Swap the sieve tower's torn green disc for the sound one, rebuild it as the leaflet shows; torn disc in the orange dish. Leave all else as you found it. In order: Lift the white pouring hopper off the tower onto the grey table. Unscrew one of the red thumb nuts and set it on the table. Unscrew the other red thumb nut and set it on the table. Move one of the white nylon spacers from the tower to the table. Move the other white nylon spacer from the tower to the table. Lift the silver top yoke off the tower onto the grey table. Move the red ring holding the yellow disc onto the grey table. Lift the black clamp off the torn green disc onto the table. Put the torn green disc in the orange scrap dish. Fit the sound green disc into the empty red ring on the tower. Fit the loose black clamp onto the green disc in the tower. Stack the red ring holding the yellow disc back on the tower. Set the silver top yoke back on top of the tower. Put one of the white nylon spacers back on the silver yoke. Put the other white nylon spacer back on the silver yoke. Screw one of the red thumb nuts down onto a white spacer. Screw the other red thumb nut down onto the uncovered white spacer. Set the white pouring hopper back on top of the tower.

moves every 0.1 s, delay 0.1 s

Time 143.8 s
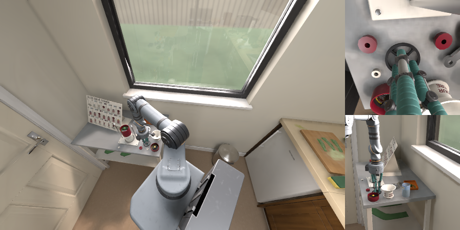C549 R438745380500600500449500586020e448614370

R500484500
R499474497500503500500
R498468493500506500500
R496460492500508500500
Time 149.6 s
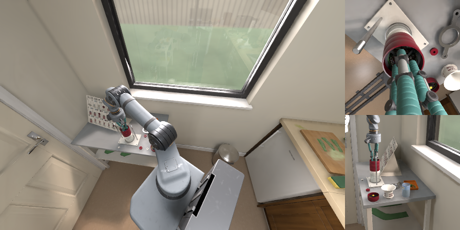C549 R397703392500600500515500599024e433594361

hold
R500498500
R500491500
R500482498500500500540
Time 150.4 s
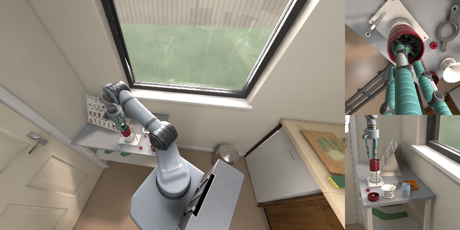C549 R398692385499600501515499599046e437581355

R542505469499501499540
R546514476499500500532
R547522481
R548527485499500499500
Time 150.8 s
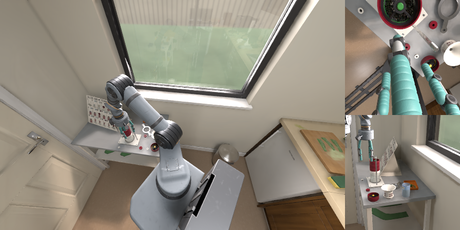C549 R414694374499600501516499599078e444574352

R547530488e514510508
R545531491e514515510
R543533495e513521513
R543536497
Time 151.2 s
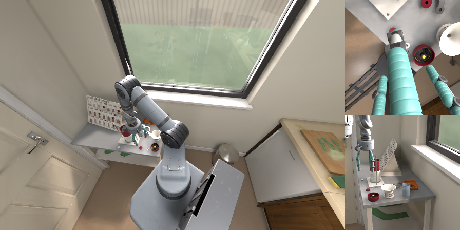C549 R436709367500600500515500599092e452580356

R542538500
R538537502
R531533503
R523526503500501500500
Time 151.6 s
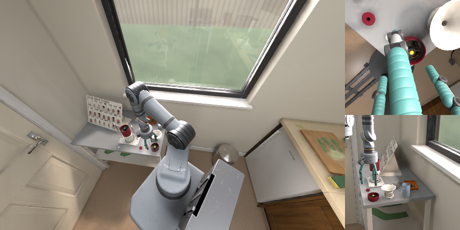C549 R452723367500600500515500599092e456590362

R512514502
hold
hold
hold
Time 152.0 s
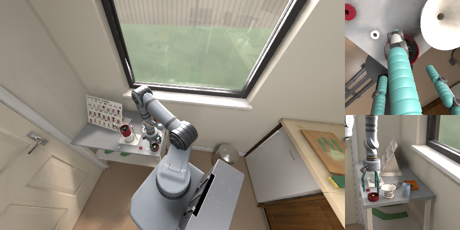C549 R458730367500600500516500599092e459597366

R500515500
R500529501
R500527501
R499519501500500500479
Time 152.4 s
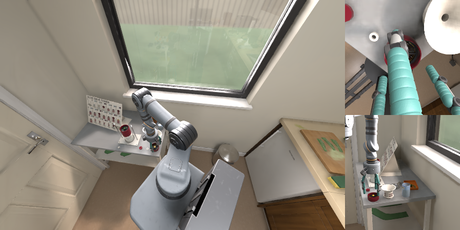C549 R458738367500600500516500599092e457606368

R500512500
R500507499
R500503500
hold
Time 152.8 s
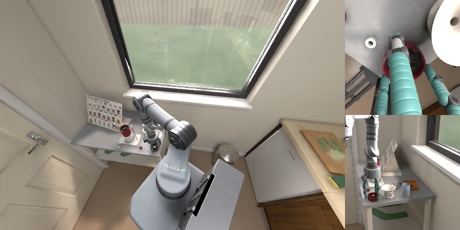C549 R458743368500600500516500599076e456610368

hold
R500501500500500500495
R500500500
R500494500
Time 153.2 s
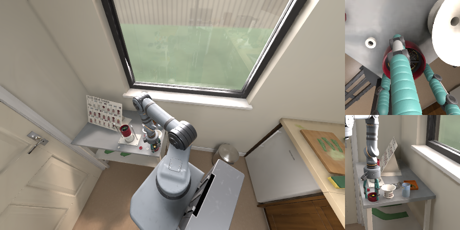C549 R458743368500600500516500599074e456610368

R499485500
R493474498
R485466497
R478459497
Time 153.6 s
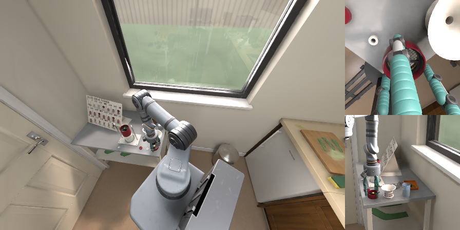C549 R456735367500600500516500599074e455599366

R474454498
R473453498
R472453500
R469454501e492462485
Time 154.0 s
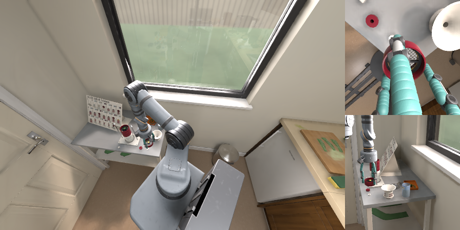C549 R447717367500600500516500599074e454585360

R467455502
R465457504
R464457506
R463459508
